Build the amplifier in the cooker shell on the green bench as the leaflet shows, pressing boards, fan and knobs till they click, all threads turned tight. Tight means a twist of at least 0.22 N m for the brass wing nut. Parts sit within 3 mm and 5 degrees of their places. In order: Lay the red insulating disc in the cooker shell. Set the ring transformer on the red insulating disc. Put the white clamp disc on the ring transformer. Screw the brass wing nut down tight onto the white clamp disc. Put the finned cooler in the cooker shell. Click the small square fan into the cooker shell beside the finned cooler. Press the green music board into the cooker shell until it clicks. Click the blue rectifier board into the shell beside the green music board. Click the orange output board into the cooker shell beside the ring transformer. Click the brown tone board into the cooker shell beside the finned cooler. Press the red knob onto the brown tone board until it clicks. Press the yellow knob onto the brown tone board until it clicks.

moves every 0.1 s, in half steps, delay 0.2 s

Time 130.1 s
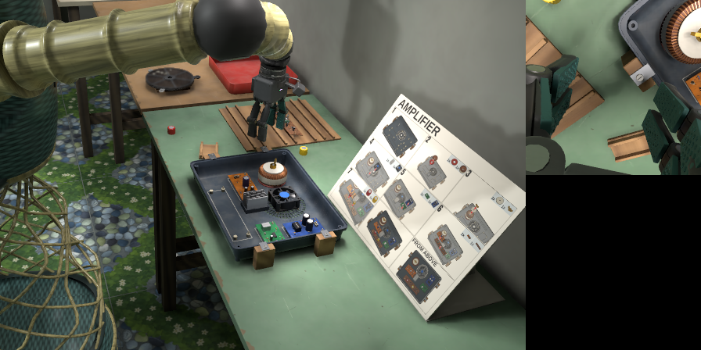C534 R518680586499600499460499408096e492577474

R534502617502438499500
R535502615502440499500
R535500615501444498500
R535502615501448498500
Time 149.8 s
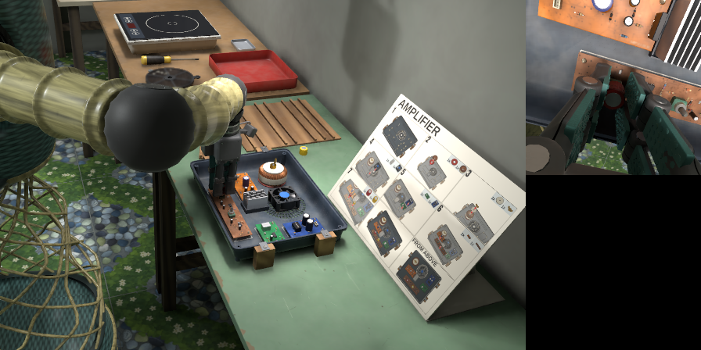C534 R490691525500600500536500407017e469592414

R502510501
R502516501
R502522501
R502526501
hold
R502526501
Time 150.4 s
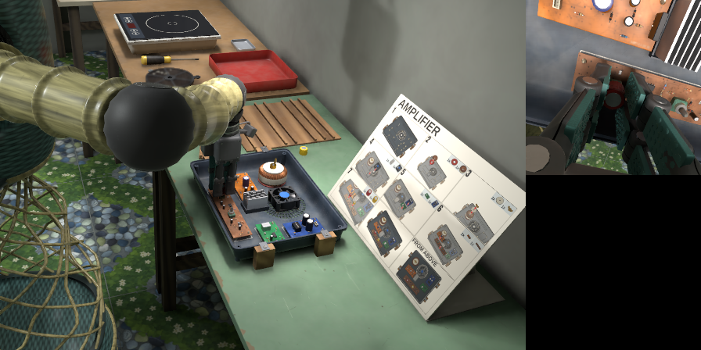C534 R490691525500600500536500407017e469592414

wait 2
R502520501
R502516501
R502510501
R502506501
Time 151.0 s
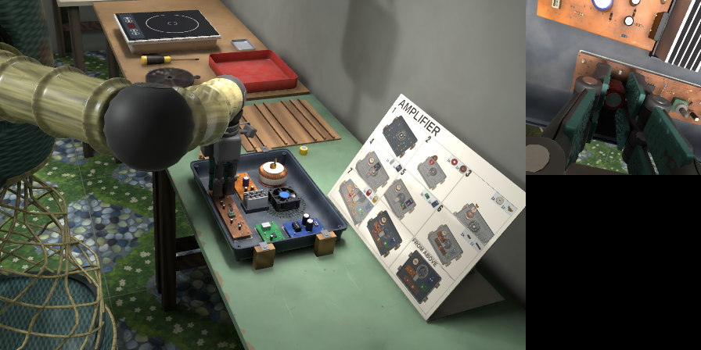C534 R490691525500600500536500407017e469592414

R501500502
R501496502
hold
hold
R501498502500500500512
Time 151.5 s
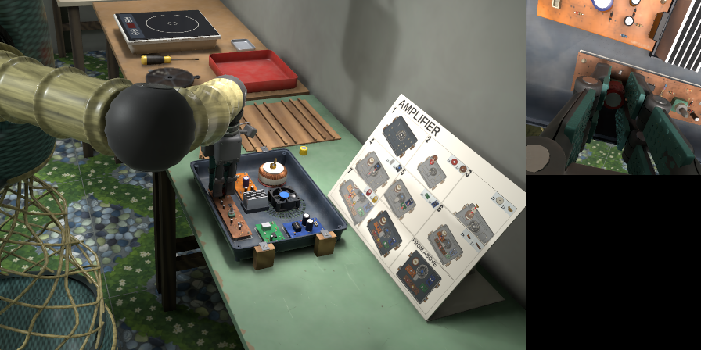C534 R490691525500600500536500407017e469592414

hold
hold
hold
R498500499
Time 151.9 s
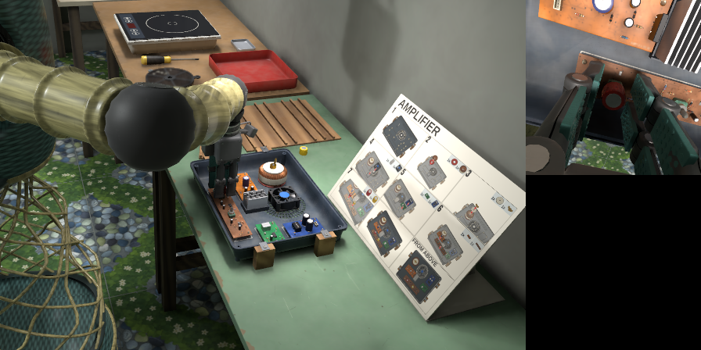C534 R490691525500600500536500407030e469592414

hold
hold
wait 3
R498502499e499510496
hold
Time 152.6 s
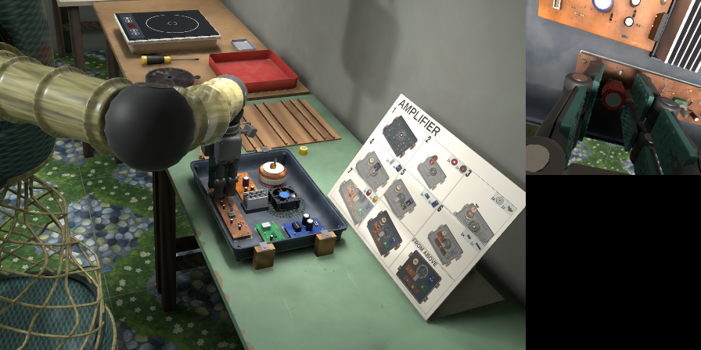C534 R490691525500600500536500407030e469592414

hold
hold
R501478502
R506456508
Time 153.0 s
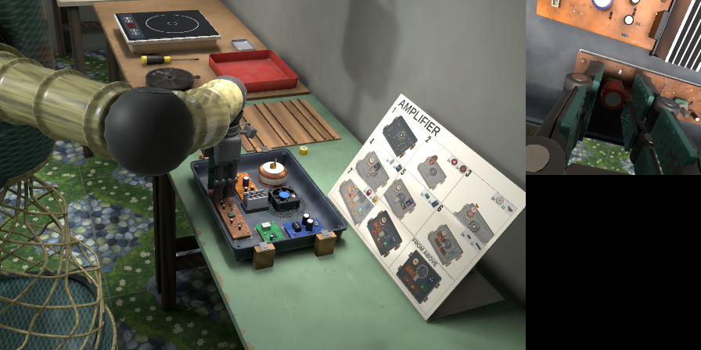C534 R490691525500600500536500407030e468593413

R522446527
R540450550
R559468572
R570488584500500500514
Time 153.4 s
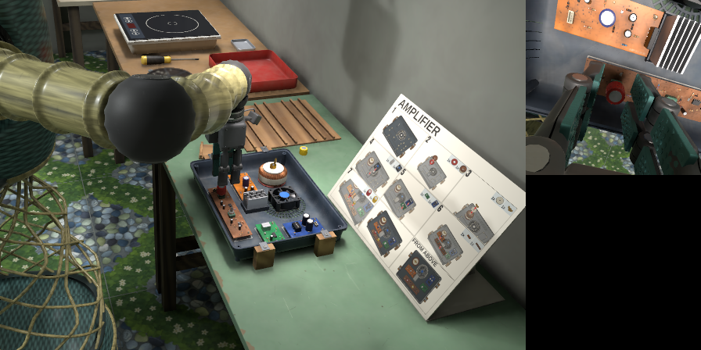C534 R494681530500600500536500407030e471587418

R573498588e557498594
R575500589e553504593
R575500589e548504592
R575500589e543506593
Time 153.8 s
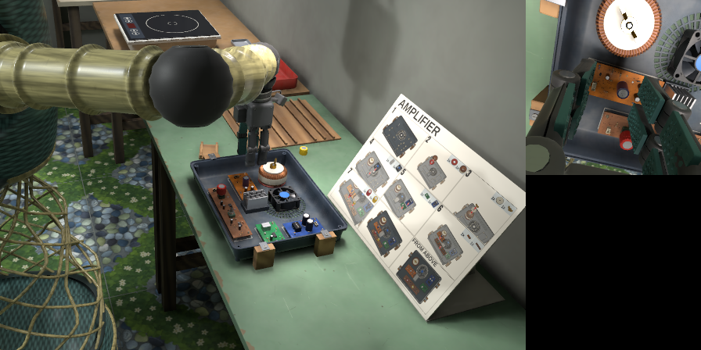C534 R510679549499600500536500407044e483585437

R575500589
R576502587
R575502589
R574504587
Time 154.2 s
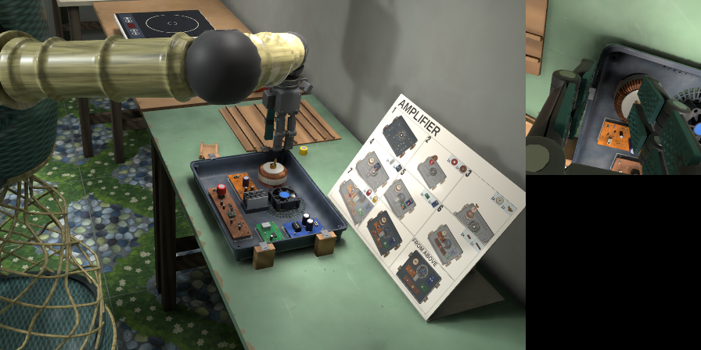C534 R527679568499600500536500407044e491587458

R564520576
R552534560
R532542536
R513538514
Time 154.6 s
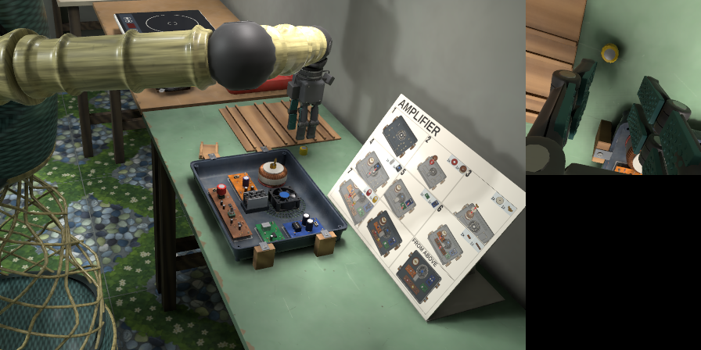C534 R541684586499600500536500407044e497592478

R502524501
R501508498
hold
hold
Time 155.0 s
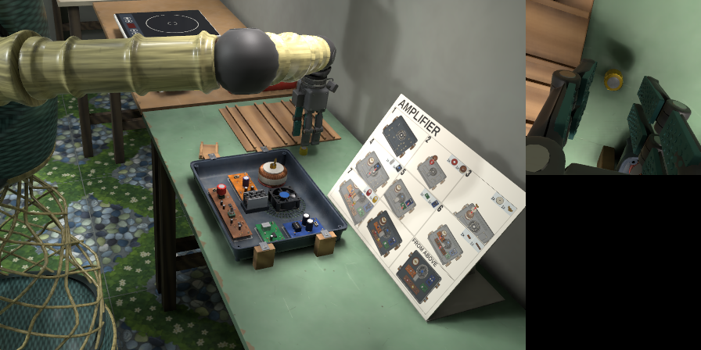C534 R542688586500600500536500407044e498595480

R500522500498500499500
R500542500
R498548499
R500538500
R500520500
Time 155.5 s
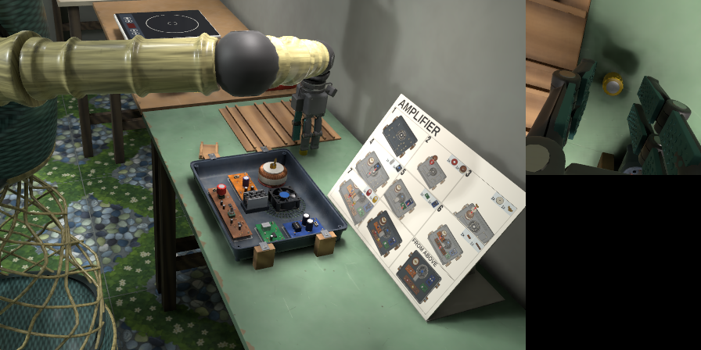C534 R542696586500600499536499407044e498598482

R499506502500500500460
R498500501500500500460
R498500499500500500460
R500498500500500500472
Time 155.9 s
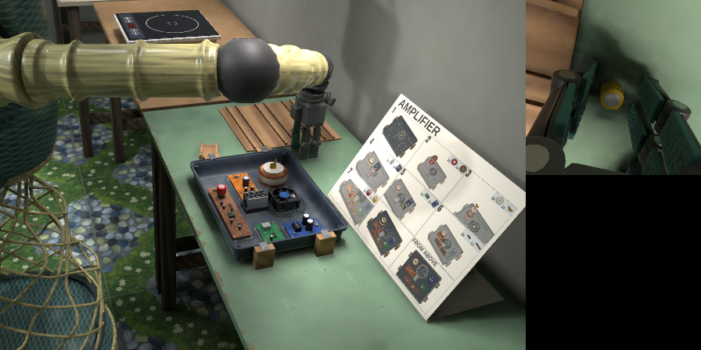C534 R542698586500600499536499407027e498600482

R500500500
hold
hold
hold
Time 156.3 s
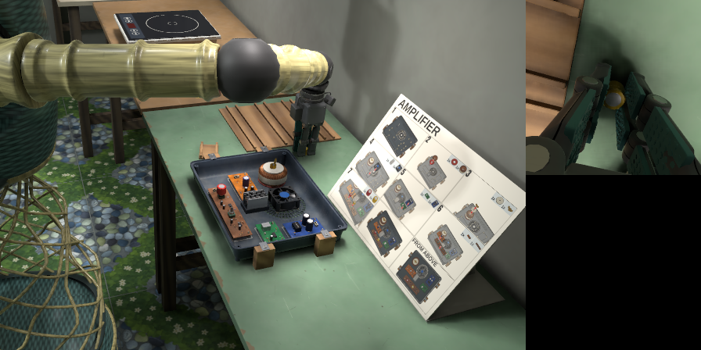C534 R542698586500600499536499407017e498600482

R500478500
R499454498
R490430483
R478422465
R463432438
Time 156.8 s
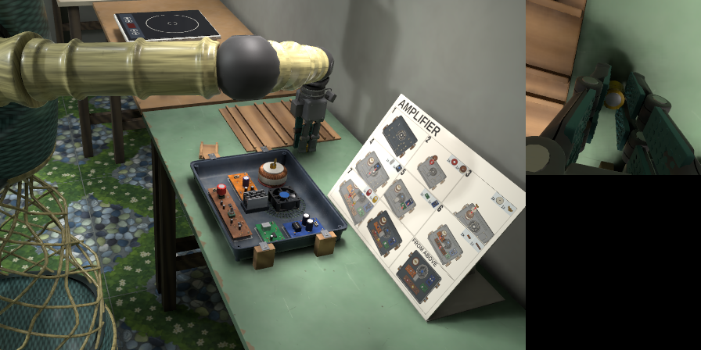C534 R542692586500600499536499407017e497595479

R450454416
R444476402
R441492397
R441500397
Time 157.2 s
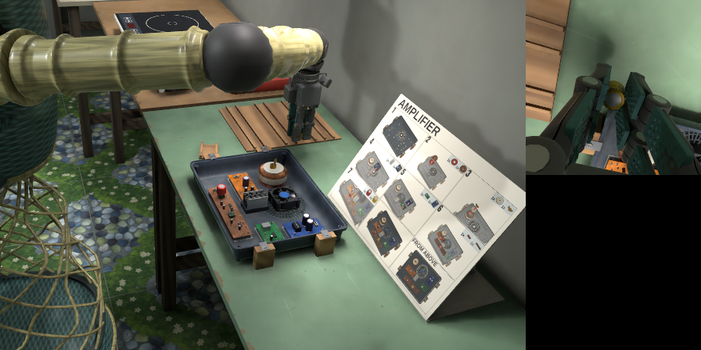C534 R533679571501600500536499407017e492587460

R439502396499500502500
R439502396e451506391
R439500396
R439500396
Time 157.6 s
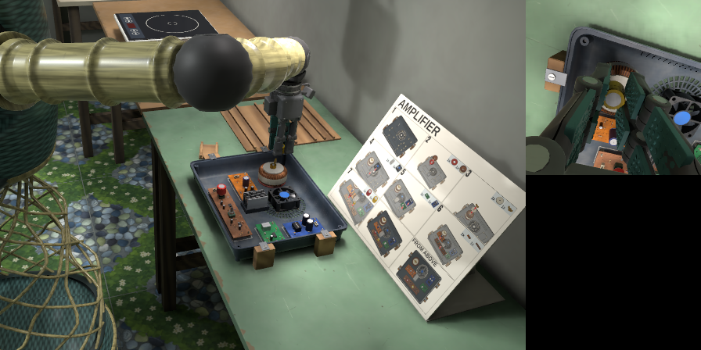C534 R519679546501600500536500407017e482586436

R441502399
R441502399
R441504399
R446514411
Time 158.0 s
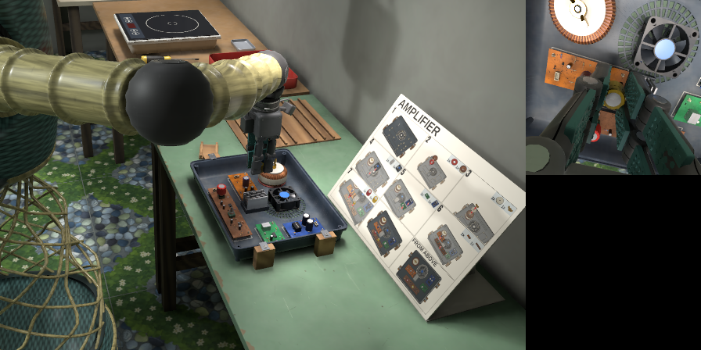C534 R508679526501600500536500407017e468588414

R458528426e442536432
R475538456
R488538482
R497522497500500500500
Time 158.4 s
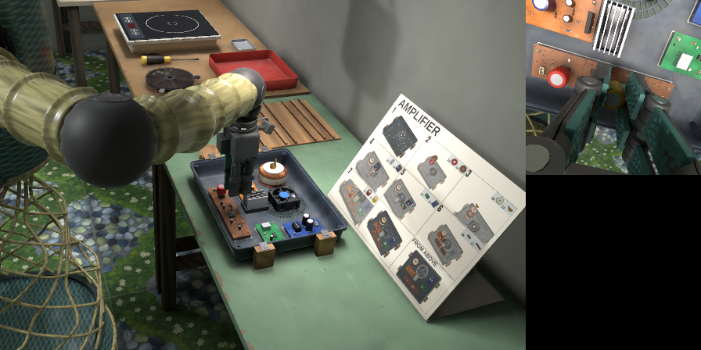C534 R497683508500600500536500407017e456594400

hold
R498500499
hold
hold
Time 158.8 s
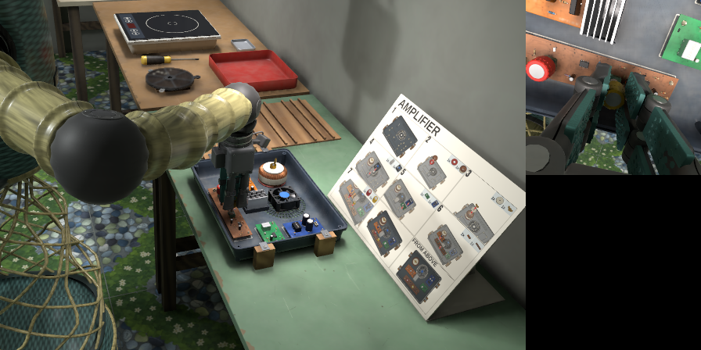C534 R496687507500600500536500407017e455595399

R500502500
R500504500
R500506500
R499508502
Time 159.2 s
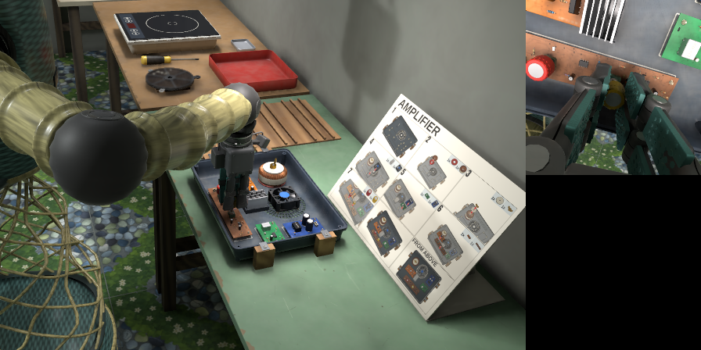C534 R497688507500600500536500407017e455596399

R499508502
R500508500
R500508500
R500510500
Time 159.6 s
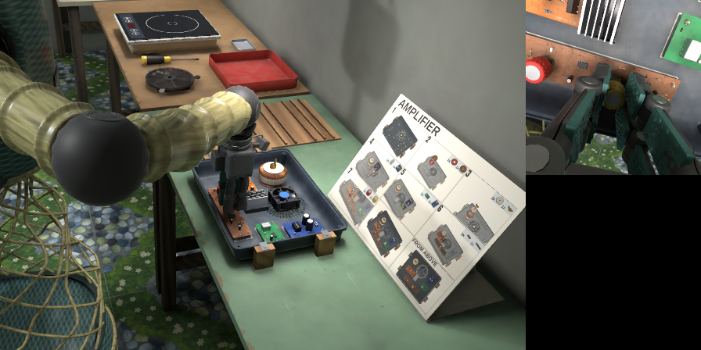C534 R496689507500600500536500407017e456596399

R502510501
R502508501
R500504500
hold
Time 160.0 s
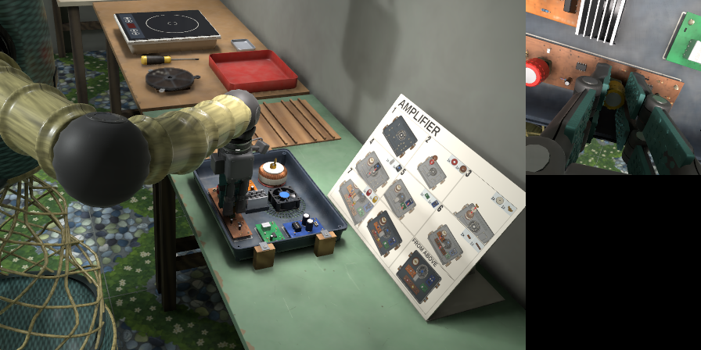C534 R496691507500600500536500407017e456596400

hold
R500510500
R500516500
R500520500
R502524501499500502500
